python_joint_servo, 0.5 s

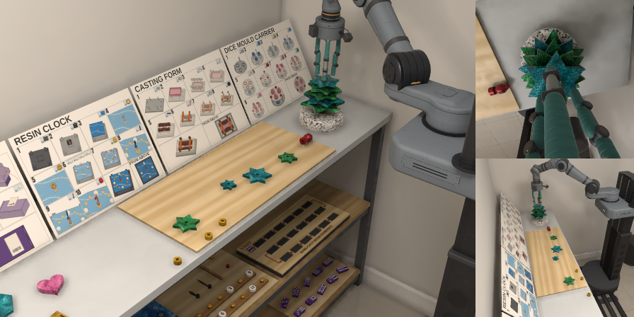R joints 6 26 51 63 -22 78 -84, 618 -269 197, 1 0 -100, 49 -87 0, 48. Torso joints 902. Base. Camera -415 1504 1075, 54 -66 -52, -78 -63 1
arm.servo_j([0.109, 0.454, 0.889, 1.094, -0.378, 1.362, -1.461])
arm.gripper.move(0.048)
torso.move(0.902)
base.move(0.000, 0.000, 0.000)

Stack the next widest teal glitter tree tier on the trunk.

arm.servo_j([0.069, 0.480, 0.777, 1.191, -0.386, 1.381, -1.453])
arm.gripper.move(0.071)
